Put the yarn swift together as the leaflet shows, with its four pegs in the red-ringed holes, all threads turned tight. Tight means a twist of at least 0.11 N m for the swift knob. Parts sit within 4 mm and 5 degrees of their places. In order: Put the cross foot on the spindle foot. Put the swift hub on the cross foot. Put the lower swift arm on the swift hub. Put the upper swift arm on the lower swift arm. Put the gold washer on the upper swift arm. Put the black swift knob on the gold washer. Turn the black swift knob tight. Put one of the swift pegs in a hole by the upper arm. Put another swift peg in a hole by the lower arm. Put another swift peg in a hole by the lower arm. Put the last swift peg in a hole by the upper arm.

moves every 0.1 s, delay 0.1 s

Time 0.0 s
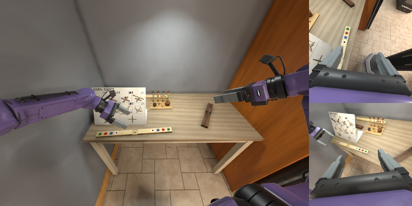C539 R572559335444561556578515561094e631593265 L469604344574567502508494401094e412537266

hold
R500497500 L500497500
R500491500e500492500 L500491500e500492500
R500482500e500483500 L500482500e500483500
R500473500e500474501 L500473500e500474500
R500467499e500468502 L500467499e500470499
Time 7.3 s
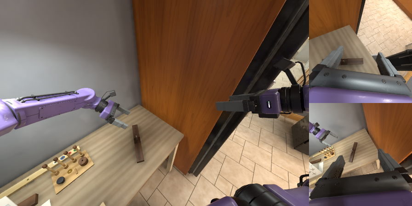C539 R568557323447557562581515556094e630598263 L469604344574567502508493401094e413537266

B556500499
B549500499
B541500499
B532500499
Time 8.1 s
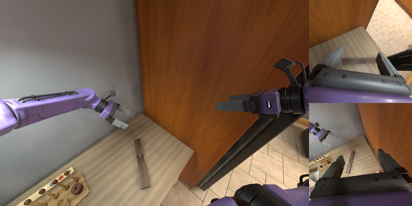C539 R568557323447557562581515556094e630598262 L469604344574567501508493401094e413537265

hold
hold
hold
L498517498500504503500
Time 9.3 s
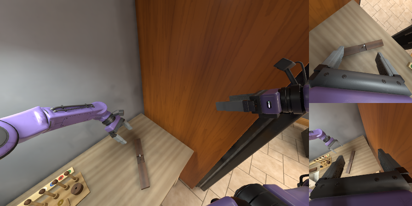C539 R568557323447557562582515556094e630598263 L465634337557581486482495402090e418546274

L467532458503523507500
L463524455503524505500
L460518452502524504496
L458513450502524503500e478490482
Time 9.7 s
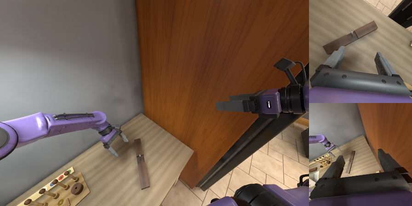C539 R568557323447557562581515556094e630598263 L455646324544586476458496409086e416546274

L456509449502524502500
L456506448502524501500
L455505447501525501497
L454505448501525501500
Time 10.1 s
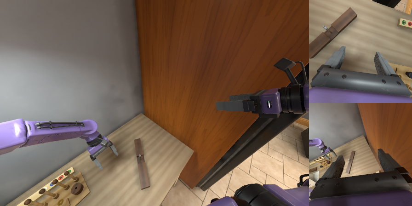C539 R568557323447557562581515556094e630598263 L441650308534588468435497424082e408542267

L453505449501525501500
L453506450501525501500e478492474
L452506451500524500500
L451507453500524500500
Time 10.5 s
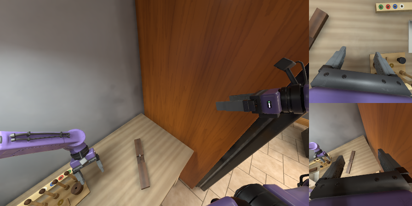C539 R568557323447557562581515556094e630598263 L426652291523589461417498445079e402538259

L450508455499524500497
L450508457499525500500
L449509459499525500500e482501477
L448509460498525500500e482503477
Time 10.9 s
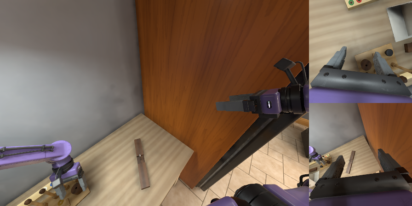C539 R568557323447557562581515556094e630598263 L410655276513589457405499470076e395538251

L447510462498524500500e482505477
L446511463497524500500e485506480
L446511465497524500500e486506480
L446511466497525500500e487507481
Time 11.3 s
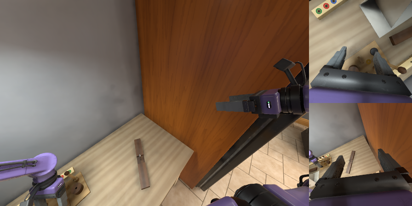C539 R568557323447557562581515556094e630598263 L393658263501588453400499497076e389539243

L446511467497525501500e488506481
L445511467497524501500e488507480
L444511467497524502500e488508479
L444511467497524502500
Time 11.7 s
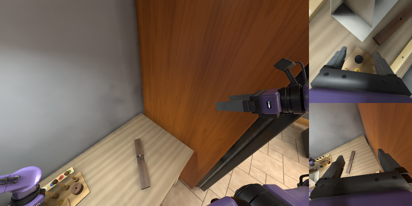C539 R568557323447557562581515556094e630598263 L375662252488587452403500525076e385541237

L445511467498524502500
L445511467498524502500e491507479
L445511467498524502500e491508478
L445512468498524502500e491509478
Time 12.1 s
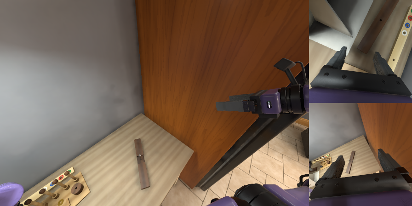C539 R568557323447557562581515556094e630598263 L357666241474585455413500550076e381544229

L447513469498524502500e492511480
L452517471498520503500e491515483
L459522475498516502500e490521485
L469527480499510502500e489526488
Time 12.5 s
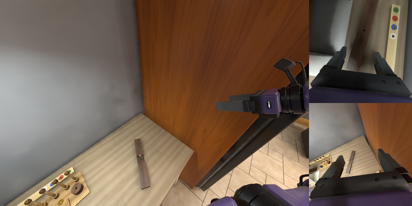C539 R568557323447557562581515556094e630598263 L340670231461584461430501571076e378547223

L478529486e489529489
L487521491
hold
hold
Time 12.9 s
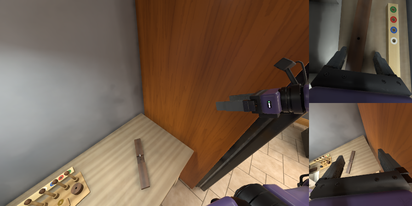C539 R568557323447557562581515556094e630598263 L332679225457583463436501577076e375556219

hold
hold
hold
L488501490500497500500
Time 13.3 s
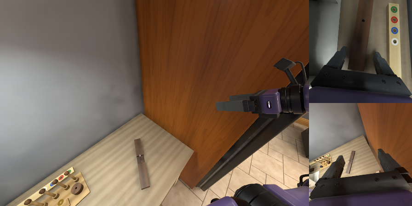C539 R568557323447557562581515556094e630598263 L331679225457582464436500577076e374557218

L477501480501495499500
L474500472
L479497472501499499500
L484497478500502501500e500499492
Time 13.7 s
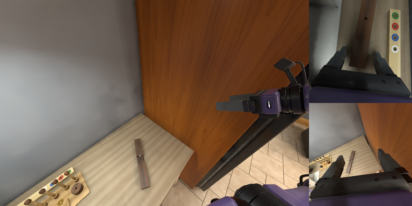C539 R568557323447557562581515556094e630598263 L326680220459583463433500574076e374558217

L486499486499503502500
L490501494498503502500
hold
hold
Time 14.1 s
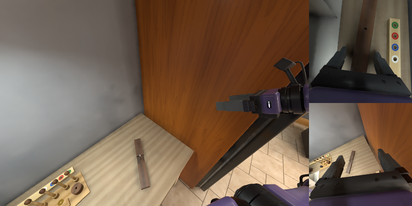C539 R568557323447557562581515556094e630598263 L321679214457582463435500576076e374558215

hold
L500499500
hold
L496499495
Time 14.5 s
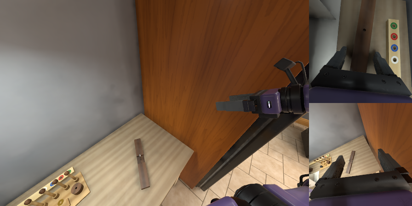C539 R568557323447557562581515556094e630598263 L321679214456582463436500576076e374558215

L489498488
L483498484
L482500487
L486501494
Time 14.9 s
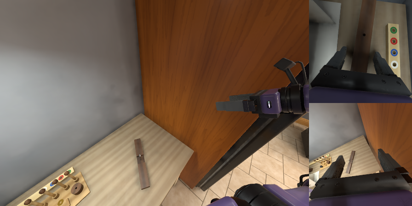C539 R568557323447557562581515556094e630598263 L317679211456582463436500576076e374558214

L492501498500500501500
L496500500
hold
hold
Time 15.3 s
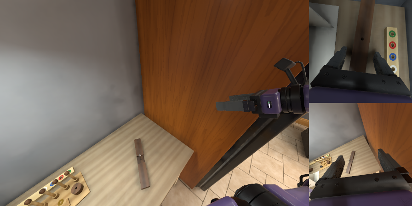C539 R568557323447557562581515556094e630598263 L314679210456582463436500576076e374560214

hold
L498508499
L497516497
L496521496e496524484
L496520496
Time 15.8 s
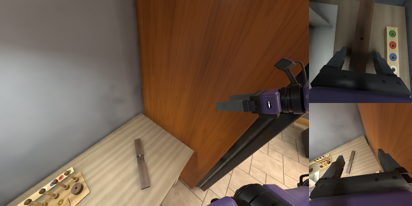C539 R568557323447557562581515556094e630598263 L314681209456582463436500576076e373562213

L497514497
hold
hold
L501500500500500500460
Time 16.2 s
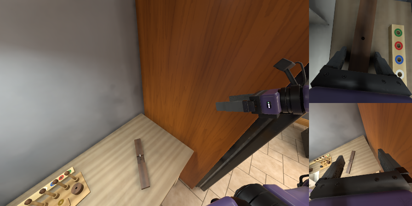C539 R568557323447557562581515556094e630598263 L313687208456582463435500576076e373569208

L500500501500500500460
L500500500500500500460
L500500500500500500490
L500498500500500500490
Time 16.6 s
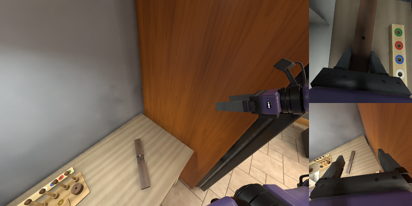C539 R568557323447557562581515556094e630598263 L313687208456581463436500576049e372569208

L500488500500500500490
L500476500
L500468500500500500500
L500467500
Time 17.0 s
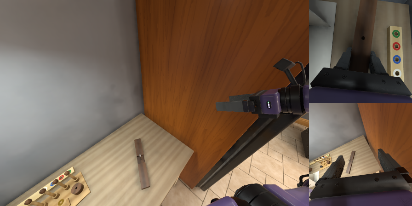C539 R568557323447557562582515556094e631598263 L313683209456582463436500577049e373565211

L500476500
hold
hold
hold
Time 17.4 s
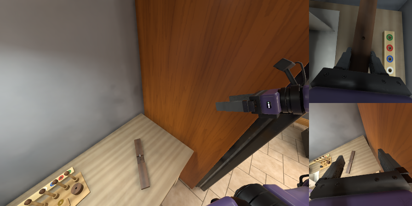C539 R568557323447557562581515556094e630598263 L313676208456582463436500576049e374557215

hold
hold
hold
hold
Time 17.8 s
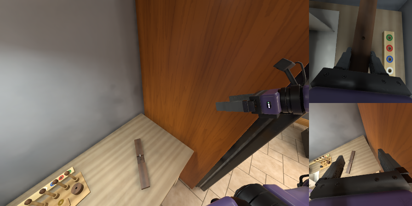C539 R568557323447557562582515556094e630598263 L313676208456582463436500576049e375557215

L501498500
hold
hold
hold
L500499500
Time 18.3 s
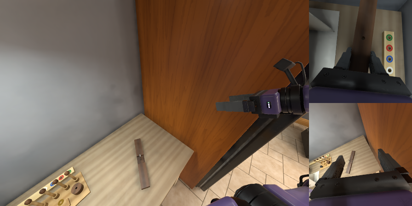C539 R568557323447557562581515556094e630598263 L313675208456582463436500576049e375556215

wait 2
L505489511e503491502
L510478523500499501500
L516464537500498501500
L519457544499497500500
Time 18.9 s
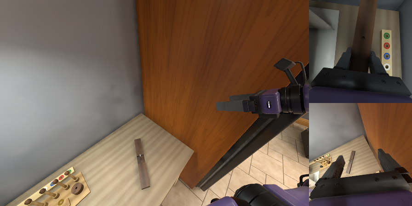C539 R568557323447557562582515556094e631598263 L315671213456582463435500576049e376554216

L521453548499497500500e517464517
L523452550499497500500e518466514
L525453550500496500500e519468514
L528456551500495500500e520471516
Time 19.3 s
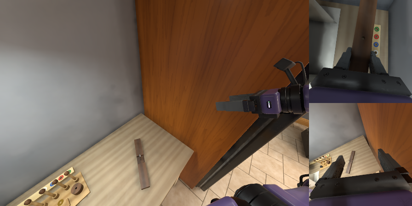C539 R568557323447557562582515556094e630598263 L321657228457581461432500574049e380543221

L533460551500494500500
L538465552499493500500
L544471552499492500500
L548477551499491499500e520487529
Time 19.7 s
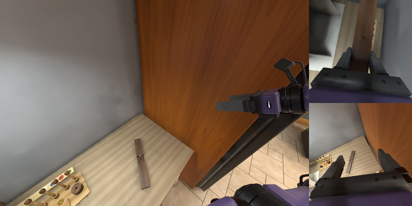C539 R568557323447557563582515556094e630598263 L332644245460581458427499569049e387534227

L552483549500489499500e519491531
L556489547500488499500e520494533
L558495545500487500500e521497537
L561500544500487500500e522501538
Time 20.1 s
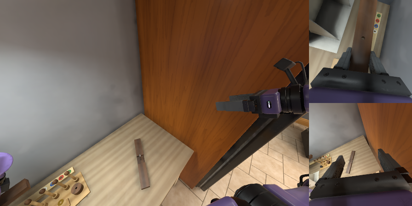C539 R568557323447557563582515556094e630598263 L349638261466582453419500559049e394530238

L562503542500487500500
L563504542500486500500
L563504541500486500500
L563504541500486500500
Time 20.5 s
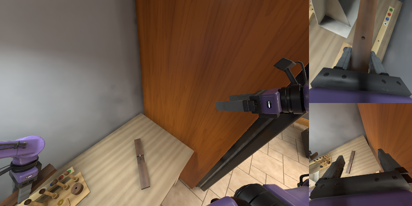C539 R568557323447557562582515556094e630598263 L368639274473581449411499546049e402530250

L563505541499486499500e524512533
L564505541500486499500e523514531
L564505541500484499500
L565506540500483500500
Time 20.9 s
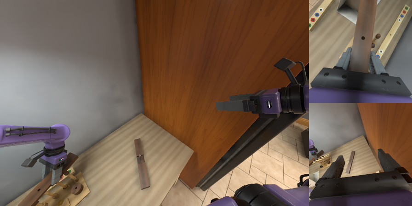C539 R568557323447557562582515556094e630598263 L389640288482581445405500531049e410533261

L565506537500480500500
L561507533500480500500
L544505523500484500500
hold
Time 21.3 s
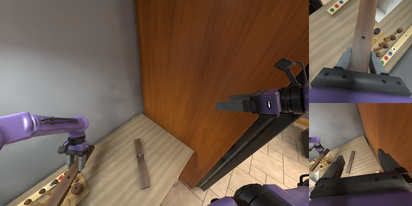C539 R568557323447557562582515556094e630598263 L409642299494581442400499510049e419538270

hold
hold
hold
L501499500
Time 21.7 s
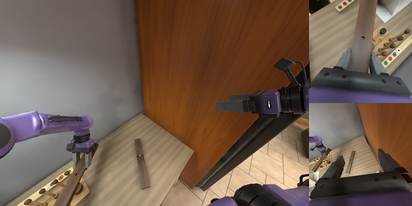C539 R568557323447557562581515556094e630598263 L413643301497582442400500505049e421540273

L509500503500496499500
L523503508499488500500
L534505512499481500500
L538507511499477500500
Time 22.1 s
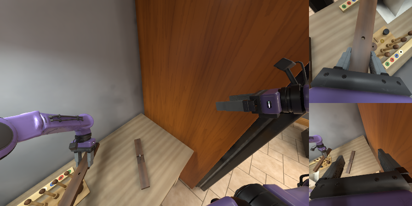C539 R568557323447557562581515556094e630598263 L417643303502582442400500497049e421541273

L536506509500476500500
L532506505500476500500
L529506503500476500500
L527506501500476500500
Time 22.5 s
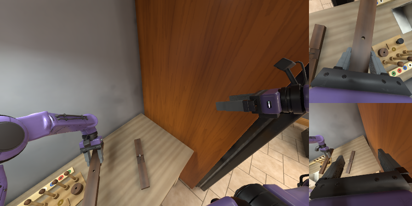C539 R568557323447557562581515556094e630598263 L428646306517582445405500470049e423543275

L526506501500475500500e493499497
L526506501499475500500e493499497
L526506502499475499500e494498497
L526506502499476499500e497497497
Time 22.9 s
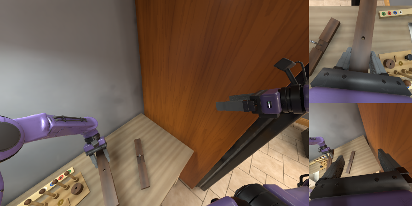C539 R568557323447557562581515556094e630598263 L437648306532582452417499444049e422543275

L526506502500476499500
L526506503500476500500
L526506503500476500500
L525506503500476500500
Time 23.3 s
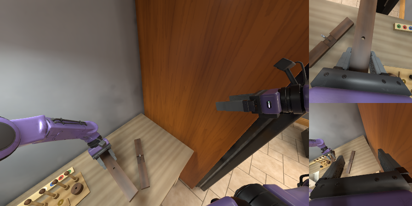C539 R568557323447557562581515556094e630598263 L446651307544582462435500424049e421542274

L525506503500475500500
L524506502500475500500
L524506503500476499500
L524506503499476499500
